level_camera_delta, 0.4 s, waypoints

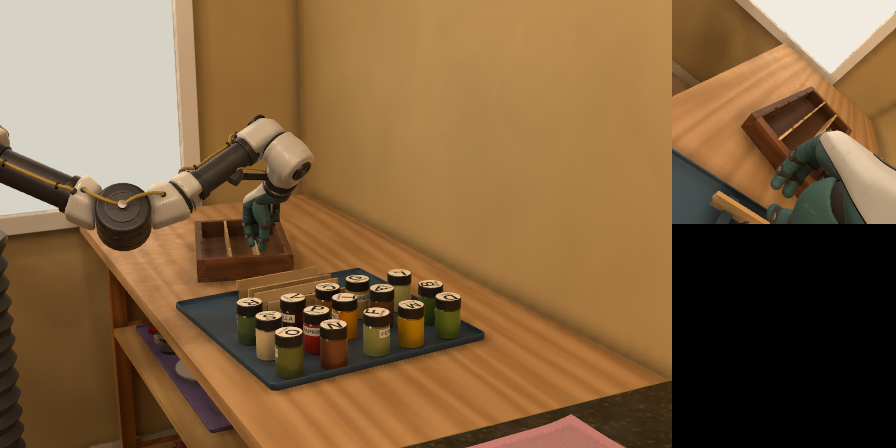R -159 521 1780, -3 100 6, -49 -7 87, 12, tips 14 33 124, 23 60 125, 6 60 125, -10 40 66, -21 39 60. Base. Camera 637, 0 26 96, 100 1 0

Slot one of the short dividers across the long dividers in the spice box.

R497498498500500500501t500500500i499500500m500500500r499500500l500500500 B512494500
